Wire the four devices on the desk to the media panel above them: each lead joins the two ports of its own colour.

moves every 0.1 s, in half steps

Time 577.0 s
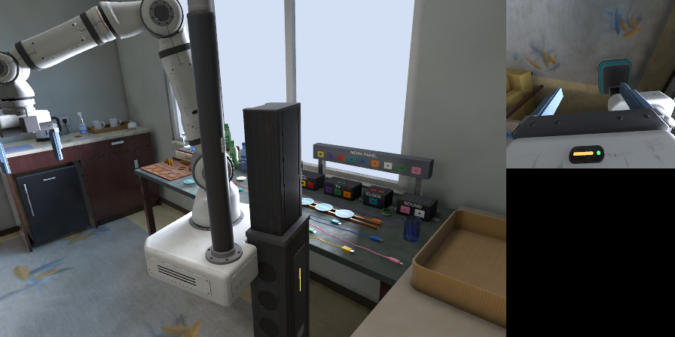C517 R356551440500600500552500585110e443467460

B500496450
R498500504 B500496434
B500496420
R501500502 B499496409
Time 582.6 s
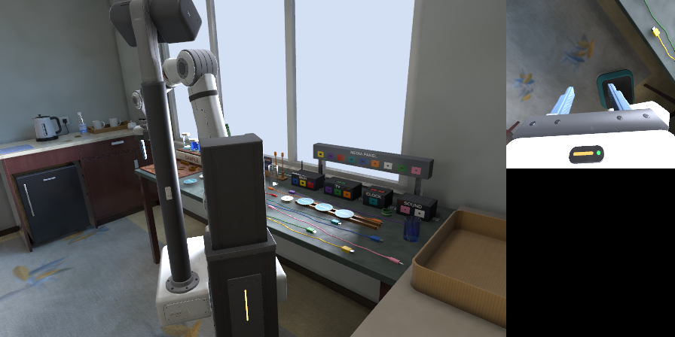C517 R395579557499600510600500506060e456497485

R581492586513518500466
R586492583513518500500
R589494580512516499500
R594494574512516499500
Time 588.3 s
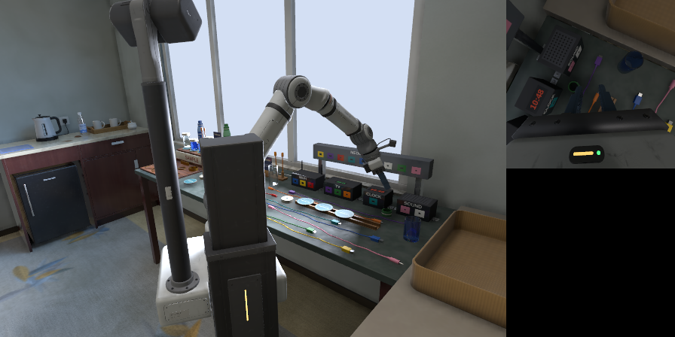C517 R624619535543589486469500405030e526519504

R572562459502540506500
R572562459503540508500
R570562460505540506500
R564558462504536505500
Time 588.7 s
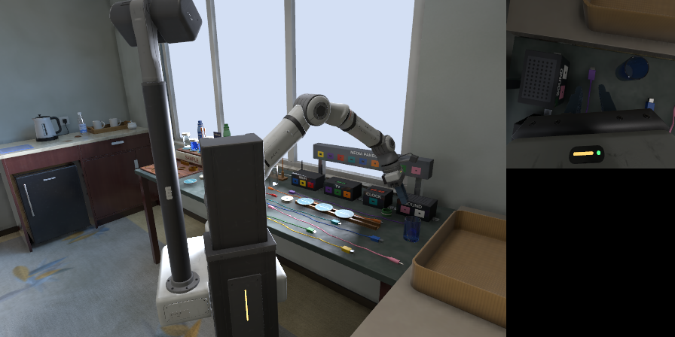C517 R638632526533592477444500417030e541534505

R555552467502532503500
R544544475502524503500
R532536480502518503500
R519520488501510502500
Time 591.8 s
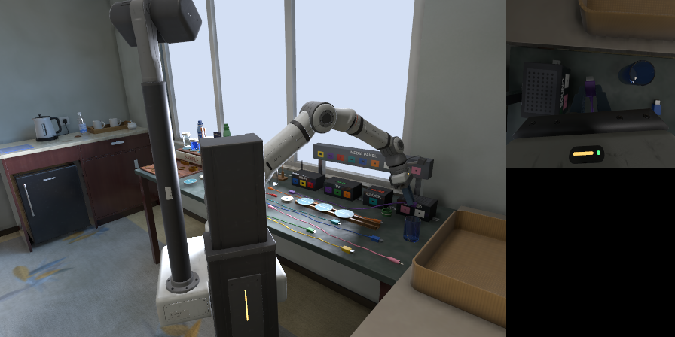C517 R642629526531593479442500418019e546540505

R486386524500472500500
R487386526498472501500
R487386526498472501500
R485388527500472500500
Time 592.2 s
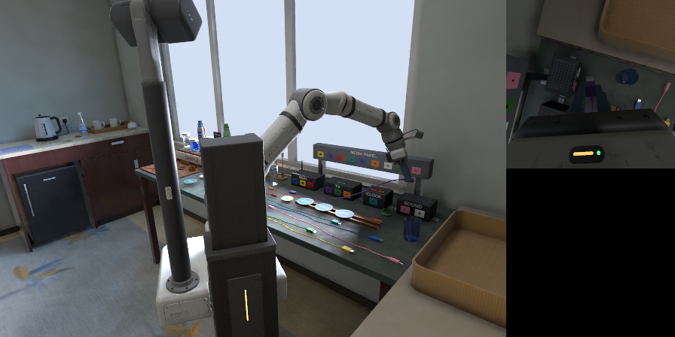C517 R639606531534593484460500409019e538529503

R480392533500472500500
R475402545500472500500
R461436567500472500500
R448474589500470500500
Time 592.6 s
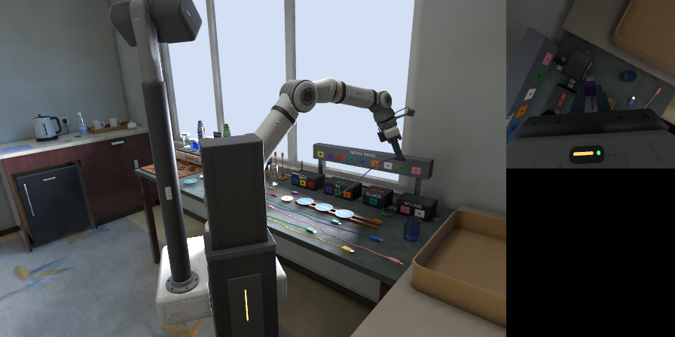C517 R633590542537593492479500402019e531522503

R442496601500470500500
R439500604501472502500
R438500602501472502500
R438502602500472500500
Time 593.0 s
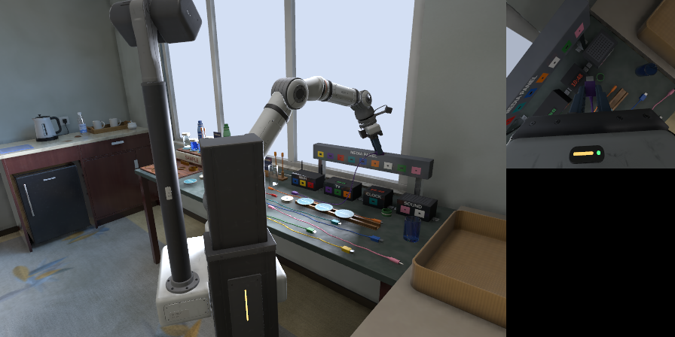C517 R621590563537593499499500400019e525520510

R441502603500472500500
R441500603500472500500
R440500601501472502500
R438500602501472502500
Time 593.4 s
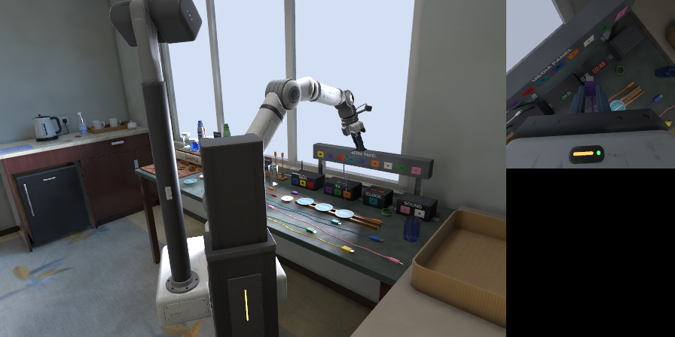C517 R609590584537593507518500402019e520521517

R440500601500472500500
R441500603500470500500
R441500603500470500500
R441500603501472502500
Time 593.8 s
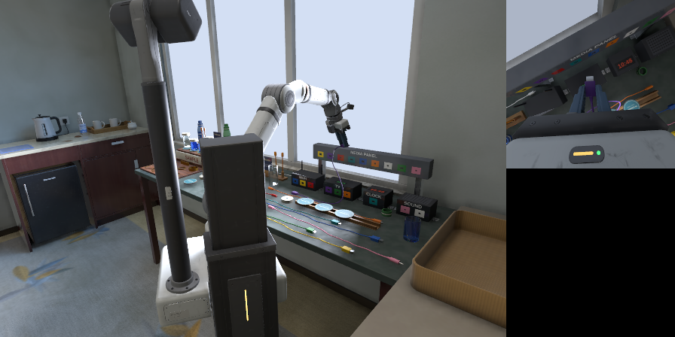C517 R597590605535593514538499408019e517525526

R438500602502472499500
R441506600502472499500
R448532586500470500500
R459562571501470502500
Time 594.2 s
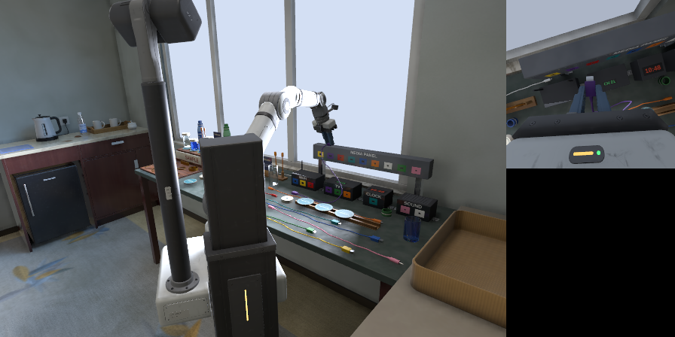C517 R586594624531593520556499417019e514532535

R472580548501474502500
R479580532501478502500
R489572519500482500500
R495556509500488500500
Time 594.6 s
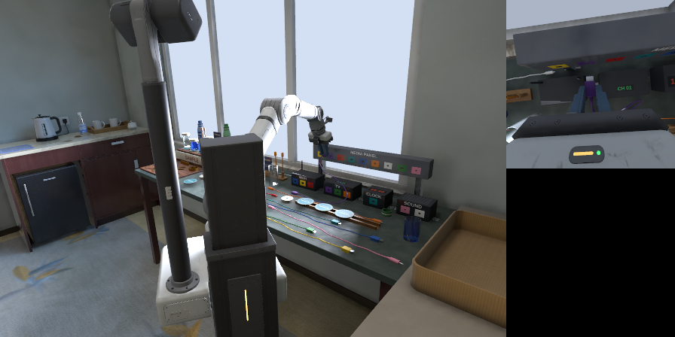C517 R582609631527593525568500426019e515537540

R497530502500494500500
R500510500
hold
hold
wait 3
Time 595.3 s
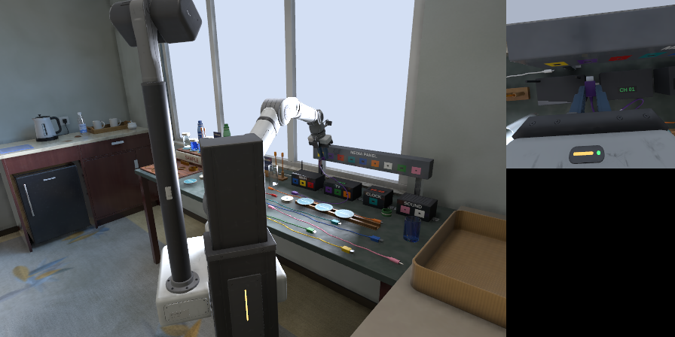C517 R582612631527593525569500427019e515539540

R506500508
R514502514
R519504518
R519502518
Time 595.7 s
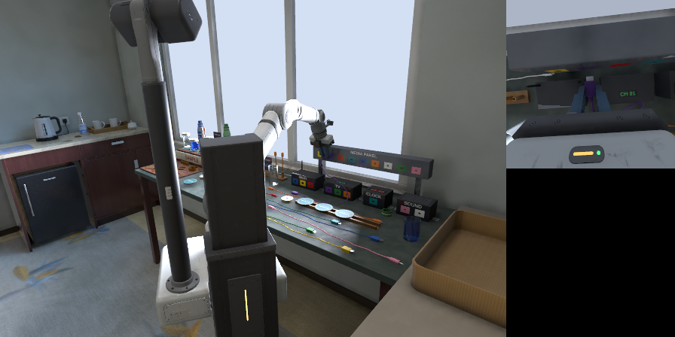C517 R585612634527593525569500427019e517542542

R518500516
R515500516
R514500514
R513498513502498499500
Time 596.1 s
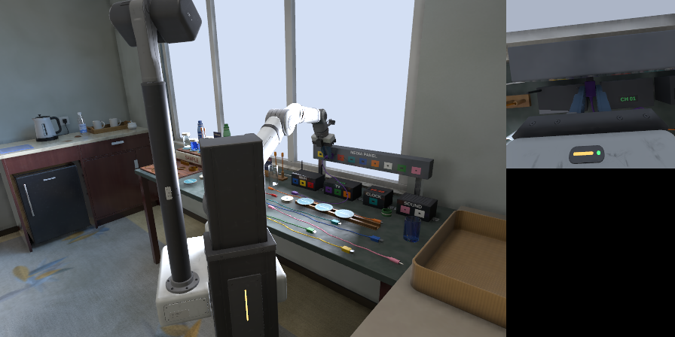C517 R587612637527593525569500427019e519549545

R516502513
R518502516503500498500
R520504520
R525504521505500493500
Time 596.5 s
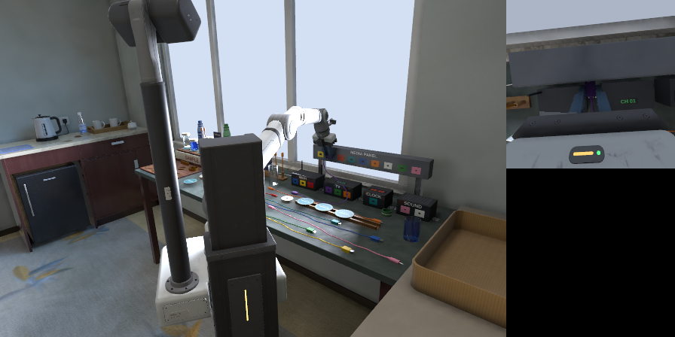C517 R588612638526593524569500428019e521554547

hold
hold
R509502508
R500500500506500495510
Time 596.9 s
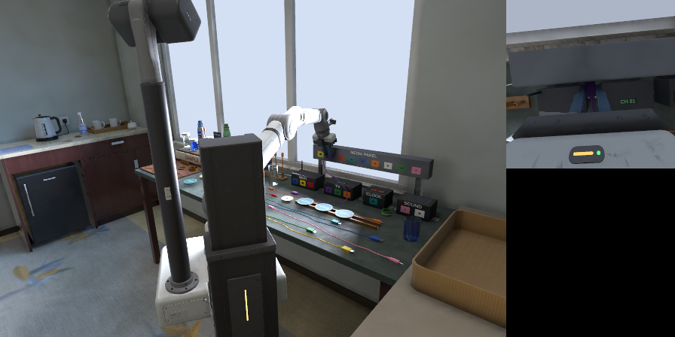C517 R589612638527593525569500428019e521554547

R498500497
hold
hold
hold
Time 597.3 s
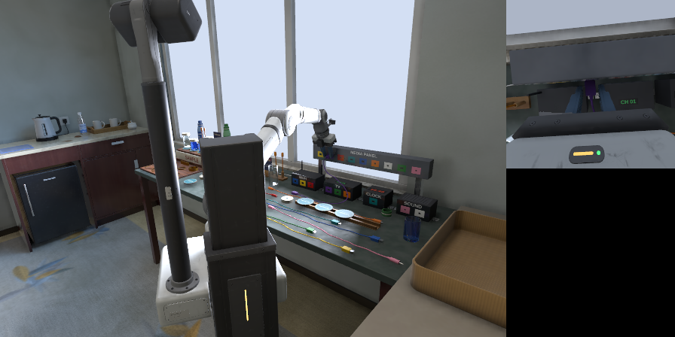C517 R588612637528592527569500428029e520549545

hold
R499494498
R492476493500498500500
R483456488500494500500
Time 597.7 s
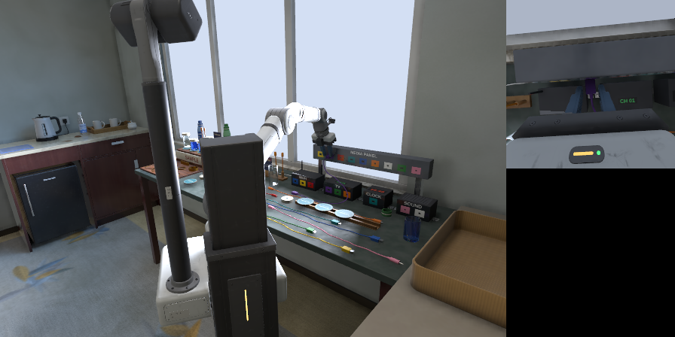C517 R587610637528592527570500429029e519548545

R469454484500482500500
R460468481500470500500
R451486480500464500500
R445496479500462500500
